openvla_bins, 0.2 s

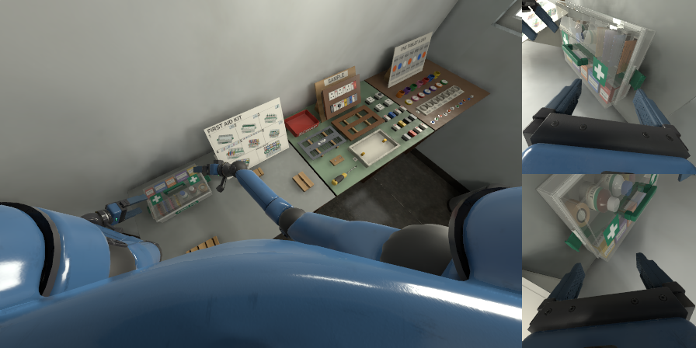R -278 -17 861, -82 1 57, -57 -5 -82, 94. L -552 139 798, 46 -24 86, -56 67 49, 94. Base. Camera 876, 0 -47 -88

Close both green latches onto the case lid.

125 132 137 131 127 126 254 128 128 128 128 128 128 254 128 128 128
